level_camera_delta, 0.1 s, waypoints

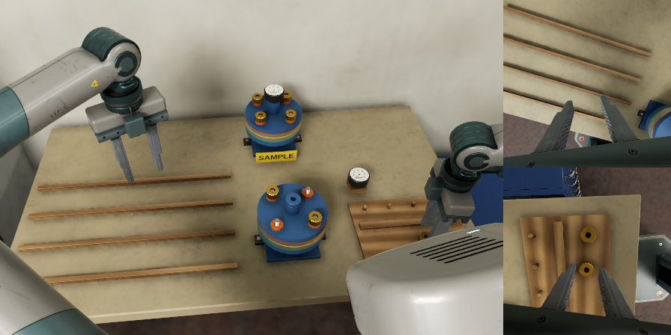R 387 791 552, 0 100 0, -9 0 -100, 42. L -221 626 590, 0 100 0, 86 0 51, 50. Camera 1688, -1 73 69, 100 1 0

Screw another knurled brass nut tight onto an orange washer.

R498520500500501500501 L499500500500501500500
